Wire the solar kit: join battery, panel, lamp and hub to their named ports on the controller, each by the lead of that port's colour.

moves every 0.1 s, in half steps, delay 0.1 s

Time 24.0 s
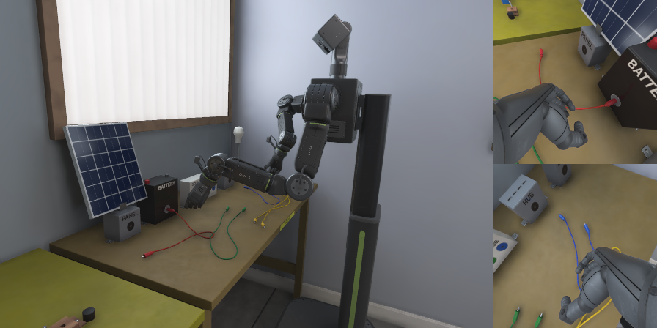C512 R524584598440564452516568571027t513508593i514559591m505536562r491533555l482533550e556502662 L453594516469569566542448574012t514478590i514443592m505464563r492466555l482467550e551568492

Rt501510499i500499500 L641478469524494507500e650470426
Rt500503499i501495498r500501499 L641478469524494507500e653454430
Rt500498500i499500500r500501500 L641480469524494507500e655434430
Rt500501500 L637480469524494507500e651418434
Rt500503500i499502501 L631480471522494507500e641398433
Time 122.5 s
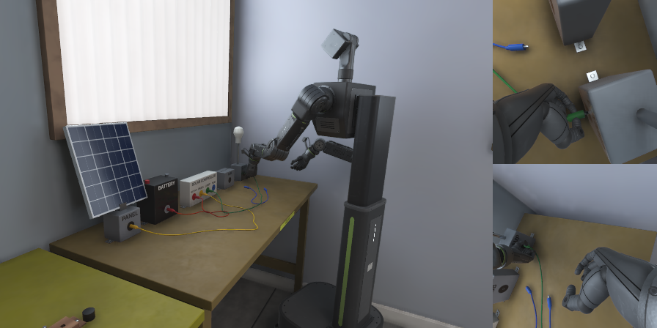C512 R564586660415543469508568573012t514522590i514557591m505537562r492534555l482532550e670566632 L504609692488555582516419557001t513472590i516453591m505463553r492464547l482465543e538554601

L489494509t504479487i504519486e486484515
L486496509m500499499
L485494510
L482494510
L483492512
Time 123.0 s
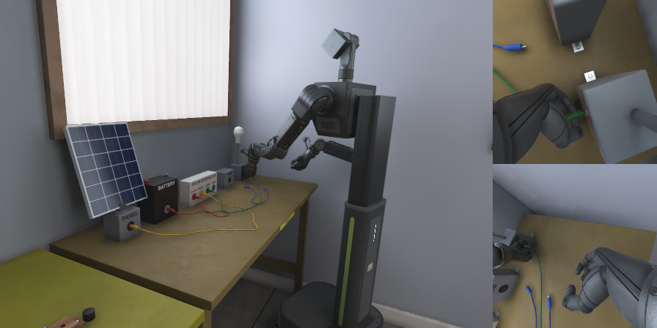C512 R565586660415543470508568573012t514522590i514557591m505537562r492534555l482532550e670566632 L503609693488556582516419557001t512470589i515452591m505462553r492463547l482465543e537552602

Le488484513
hold
L489494509
hold
hold
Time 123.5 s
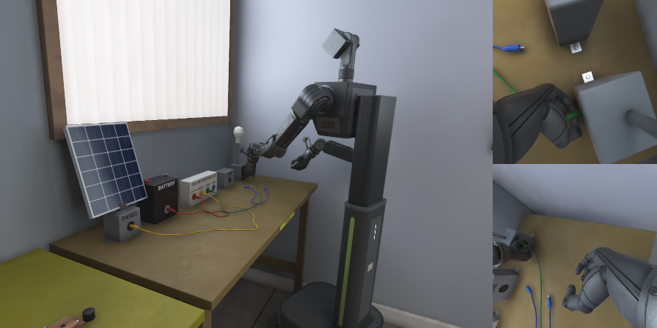C512 R565586660415543470508568573012t514522590i514557591m505537562r492534555l482532550e670566632 L502608694488556582516419557000t511469589i515451592m505462552r492463547l482465543e536550603

L499496501
L504498496
L506498494
L504498496
hold
L503498497
